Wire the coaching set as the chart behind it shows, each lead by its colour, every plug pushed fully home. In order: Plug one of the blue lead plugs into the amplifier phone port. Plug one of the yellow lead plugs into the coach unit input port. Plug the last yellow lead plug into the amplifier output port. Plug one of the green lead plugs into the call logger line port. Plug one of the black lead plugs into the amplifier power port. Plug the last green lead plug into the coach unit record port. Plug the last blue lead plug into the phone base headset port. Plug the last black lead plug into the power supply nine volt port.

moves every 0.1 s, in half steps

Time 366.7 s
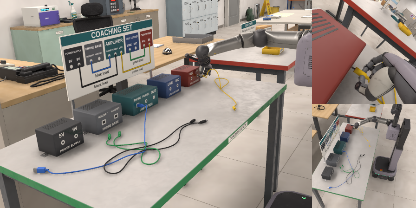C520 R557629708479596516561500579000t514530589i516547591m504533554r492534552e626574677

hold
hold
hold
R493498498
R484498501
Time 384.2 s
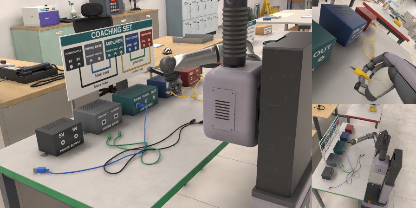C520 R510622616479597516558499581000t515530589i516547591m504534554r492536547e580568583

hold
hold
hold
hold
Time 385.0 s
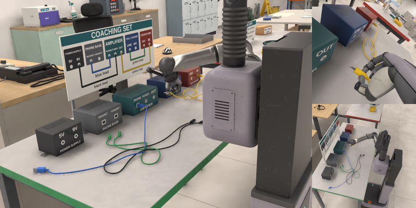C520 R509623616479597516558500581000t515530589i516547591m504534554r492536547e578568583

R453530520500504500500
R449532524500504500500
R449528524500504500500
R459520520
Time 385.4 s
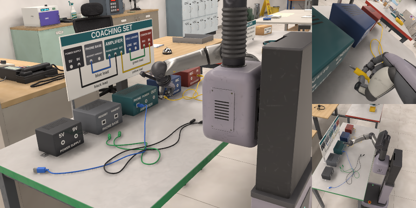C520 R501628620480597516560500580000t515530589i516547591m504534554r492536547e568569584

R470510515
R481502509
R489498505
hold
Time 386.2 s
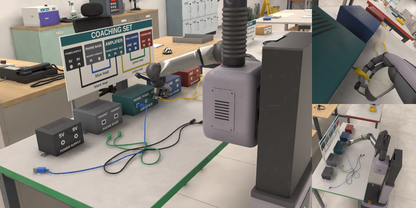C520 R497629623480597516561500579000t515530589i516547591m504534554r492536547e563569583

hold
R494498500
R486498500
R479498501
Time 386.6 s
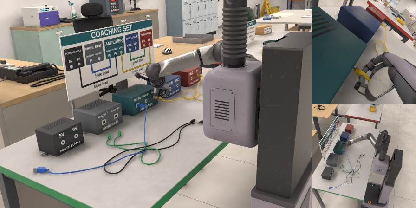C520 R496629623480597516561500579000t515530589i516547591m504534554r492536547e562569583

R473498504
R472498505
R469498505
R470498506
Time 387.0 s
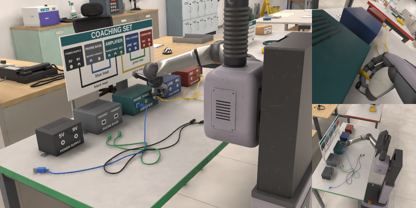C520 R494629624480597516561500579000t514532588i515549591m504534554r492536547e559569583

R474498505
hold
hold
hold
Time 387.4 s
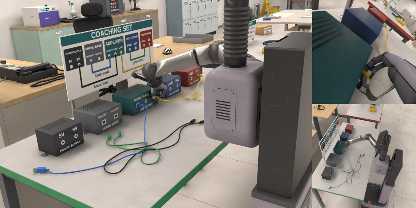C520 R493629624480597516562500579000t512534587i515550592m504534554r492536547e558569583

R489498500
R494498497
R504494496501500501500
R509490497
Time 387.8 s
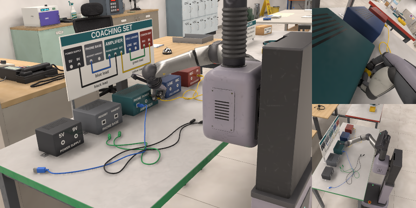C520 R492631623480597515561500579000t514537585i516544594m504535552r492536547e558569583

Rm501497502
R507488499i506478475m501496503
Rm501495504
Rm500496504
Rm500498504
hold
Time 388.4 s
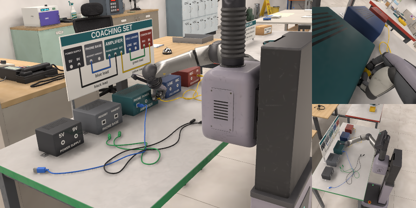C520 R493631623480597515560500580000t514537585i516544594m505531554r492536547e559569583

R507488502t503510493i503486489m500501500
R507488504t500499500i500499500
R508488506t500499500i500501500
Rt500498500i500502499m500499501
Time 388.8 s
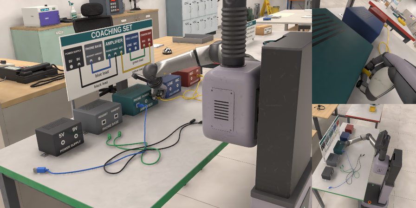C520 R493630624480597515561500579000t514534586i515547596m505532554r492536547e560569583

Rt500498500i500502499
Rt500493501i499509497m500501503r500499502
Rt500487504i499511495m500502504r500499504
Rt500485505i499510495m500504506r500499504
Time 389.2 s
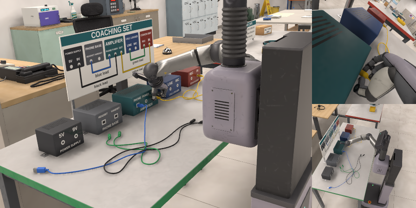C520 R494629624479597516561500579008t514524589i514556592m505533557r492535550e560569583

Rt500493503i500502498r500499505
R500496497t500499501i500500501m500502503r500499504
R502490496t500503500i500499501m500501502r500499504
R509478492
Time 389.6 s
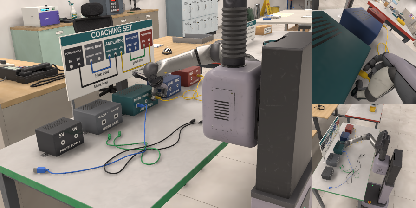C520 R494629624479597516561500579014t514520591i514558592m505536562r492534555e560569583

R520464483m500501501
R529454467500502500500
R534450446500504500500
R519456418500510500500e520492500
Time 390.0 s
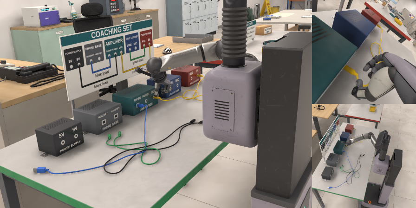C520 R498622618479597516562500578013t514522591i514558592m505536562r492533555e565566583

R497468392500518500500i500499500
R467480371499526499500
R445490356499532499500e401464481
R431496347499534499500e373440463
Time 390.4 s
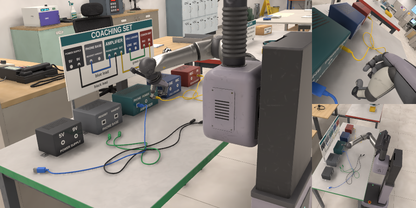C520 R494619601481597518571501570013t514522591i514557592m505536562r492533555e559564582

R428498344501536499500e360426443
R427498346501536499500e356428425
R426500347500536500500e358430404
R418504351500536500500e358442384
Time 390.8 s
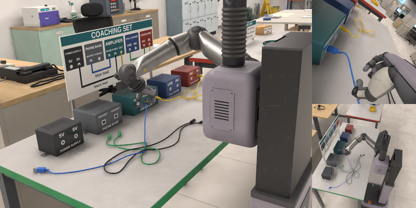C520 R481619573486597522585500553013t514522591i514557592m505536562r492533555e536553572

R411508355500536500500e367474378
R403516361500536500500e373504370
R395522365500536500500e383538369
R392524373499534501500
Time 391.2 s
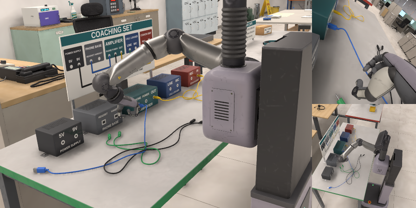C520 R465622551492596525594499534013t514522591i514557592m505536562r492533555e514551551

R398524382499532501500
R417520402499526501500
R438516427499518501500
R461508454500512503500
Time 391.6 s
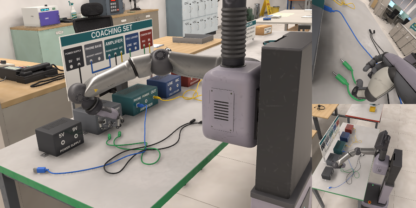C520 R451626536496597525598499520013t514521591i514557592m505536562r492533555e501564532

hold
hold
R499498499500500500500
hold
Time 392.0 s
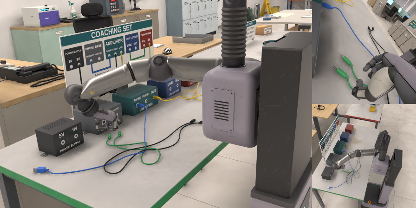C520 R450626534495597525598500519013t514521591i514557592m505536562r492533555e500568527

hold
hold
R501504504
R500512511
R498524521
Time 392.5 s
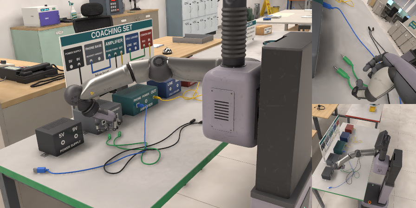C520 R450627535495597525598500519013t514521591i514557592m505536562r492533555e500569527

R495536530501502501500
R494542531
R495546530
R495540521
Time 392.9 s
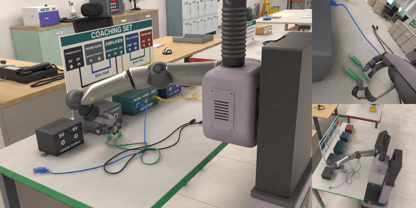C520 R449632539495597526598500518013t514521591i514557592m505536562r492533555e499575526

R497534514500500500500
R498522507
R501514501
hold
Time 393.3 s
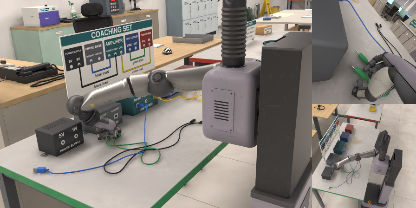C520 R448638542496597525598500518013t514521591i514557592m505536562r492533555e499581523

R501504499
hold
hold
Rt501500500
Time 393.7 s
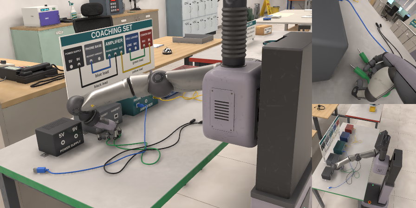C520 R448638542495597526598500518013t514521590i514557592m505536562r492533555e499581523

hold
Rt501505500i501495500
R500504500
hold
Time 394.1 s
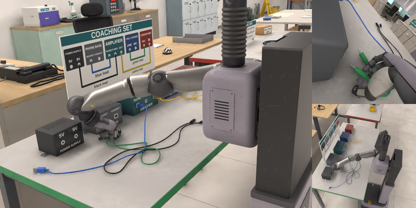C520 R448638542495597526598500518008t515524590i515554592m505536562r492533555e499581523

Ri500495500
Ri500495500
Rt499502500i500495500
Rt499502500i500495500
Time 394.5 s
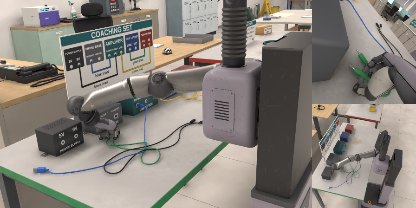C520 R448638542495597526598500518004t515526590i515550592m505536562r492533555e499582523

Rt499499500i500497500
Rt501511495i502489494m500500499r500501499
Rt503523486i505479484m500500497r500500498
Rt505530477i507474475r500500497
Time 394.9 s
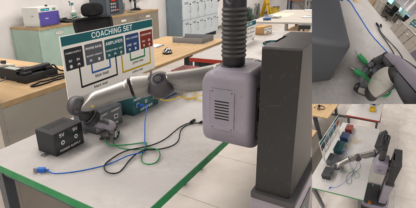C520 R448638542495597526598500518001t515528589i516547591m505536561r492534555e499582523

Rm500500497
Rm500497494r500500498
Rt505527479
hold
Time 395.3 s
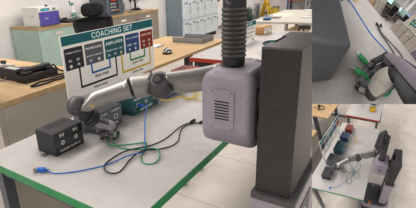C520 R448638542495597526598500518000t514530589i516547590m505534555r492534552e499582522

hold
hold
hold
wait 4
R503496497
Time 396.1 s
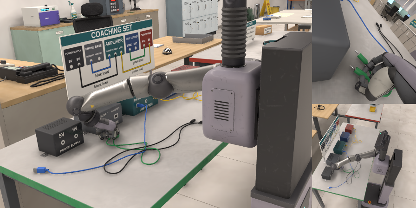C520 R448638542495597526598500518000t514531589i516547590m505533554r492534552e499582522

R506488497
R518472499
R535456502
R559442510500498500500
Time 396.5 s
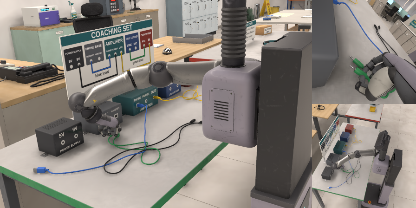C520 R451634542495596526598500518000t514531589i516548591m505533554r492534552e500574529

R582438522500494500500
R597444546500488500500
R602458572500484500500
R601474600499478499500e586420595
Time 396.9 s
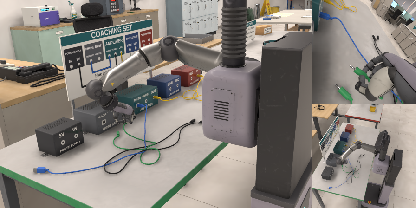C520 R466626551493596526597501524000t514531589i516548591m505533554r492534552e509556547

R599486618499474499500e593438591
R595492628499470499500
R595494631499470499500
R595494634499470499500
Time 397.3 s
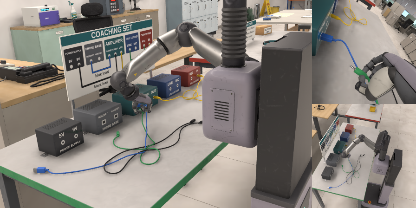C520 R481624572489597524592501540000t514531589i516548591m505533554r492534552e525547561

R593494635500470500500
R593494635501470499500
R592494634501470499500
R592494634501470499500
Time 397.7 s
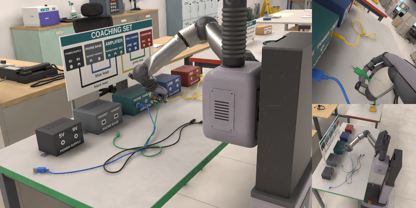C520 R496624594485597521584500555000t514531589i516548591m505533554r492534552e544544572

R592496634500470500500
R592496634500470500500
R592496634501470499500
R592494634501470499500
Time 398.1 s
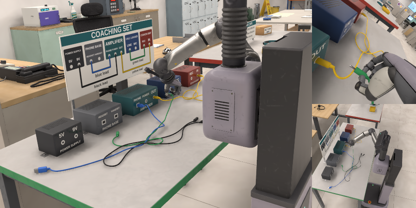C520 R509623614482597518574501567000t514531589i516548591m505533554r492534552e564545577

R592494634501470499500
R586496625501472499500
R577496612503474500500
R560496586503480500500
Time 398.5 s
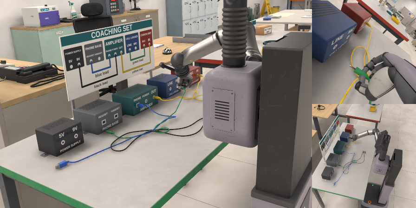C520 R523623635480597516563501578000t514531589i516548591m505533554r492534552e580550578

R543496562501486499500
R525496534501492499500
R511498514500496500500
hold
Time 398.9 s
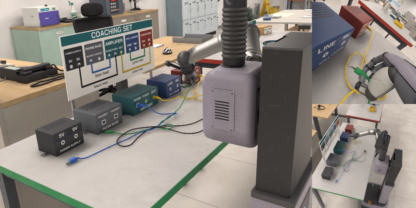C520 R529623643479597515557500582000t514531589i516548591m505533554r492534552e584553578

hold
hold
R493502504
R484508510500502500500
R468520519501506499500
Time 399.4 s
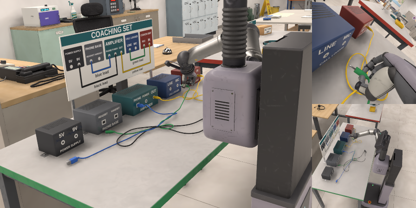C520 R528623644479597514558501582000t514531589i516548591m505533554r492534552e583553579

R457528527501508499500
R450530531
R451528530501506501500
R460518525
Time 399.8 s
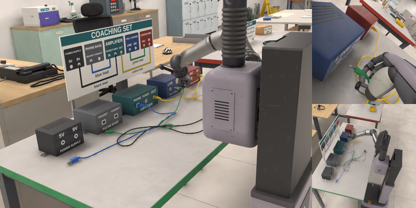C520 R521628649480597516561500579000t514531589i516548591m505533554r492534552e570554581

R470510518
R480502511
R489498505
R493496501
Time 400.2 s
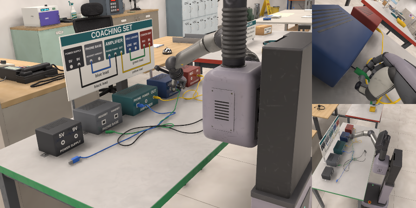C520 R517629652479597516562500579000t514531589i516548591m505533554r492534552e565556581

hold
hold
R499498499
hold
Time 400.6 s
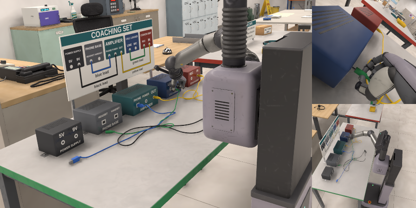C520 R517629652479596516562500579000t514531589i516548591m505533554r492534552e564556581

hold
R490498498
R482498501500502500500
R474496502
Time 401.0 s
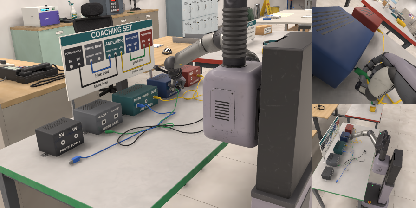C520 R516629652479596516562500578000t514531589i516548591m505533554r492534552e563556581

R469496502
R469496502
R467498504
R470498504
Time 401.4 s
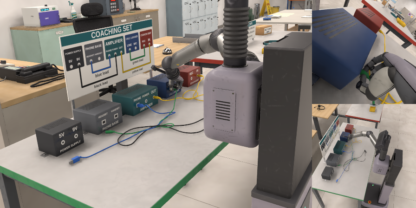C520 R513630653480597516563500578000t513534587i515551591m505533554r492534552e559557581

hold
hold
hold
Rm499499501
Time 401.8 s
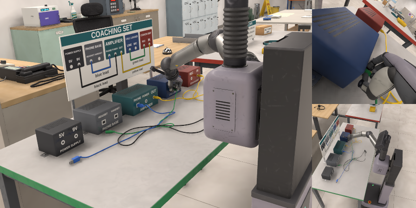C520 R513630652480597516563500578000t512537585i515546594m505535553r492534552e558558581

hold
R486490503m499497502
R492492500m499496503
R497496497m499495503
R503498494m500495503
R504498496
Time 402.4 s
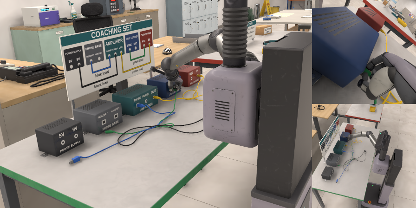C520 R513631652480597516562500578000t513537585i515545594m504532554r492534552e559557581

R504498496
hold
hold
hold
R504496502t503511493i504485488m500501500
